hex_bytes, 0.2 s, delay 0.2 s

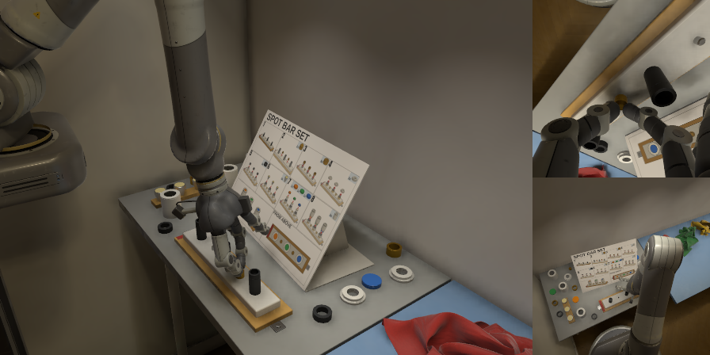R -70 597 798, 23 97 -6, 25 0 97, 3, tips 0 -14 175, 30 115 165, 0 12 177, -30 117 163. Camera 664, -1 45 90, 100 2 0

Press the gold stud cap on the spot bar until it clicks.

81086A735828852935DBE8007698028008377D180088580A80082E7DE
